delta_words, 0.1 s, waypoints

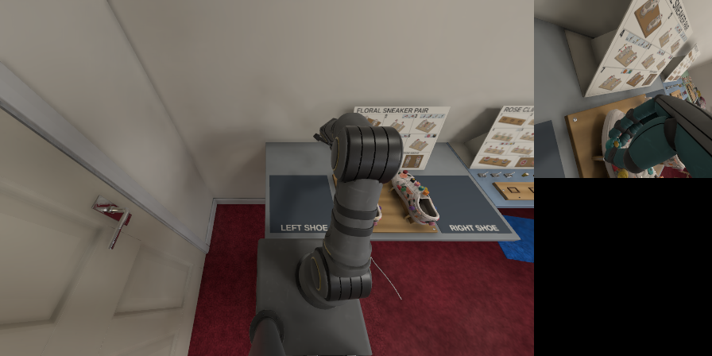R 306 584 459, 2 97 -22, 91 7 41, 10, tips 12 25 105, 21 47 106, 6 48 105. Base. Head 0 56. Camera 1537, 0 83 56, 100 0 0

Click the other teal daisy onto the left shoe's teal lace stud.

R right 45 up 18 near 36 tipnear 2 cw 7 tipright 1 close 10t502511497i499495498m500497498 B500501500 E497499
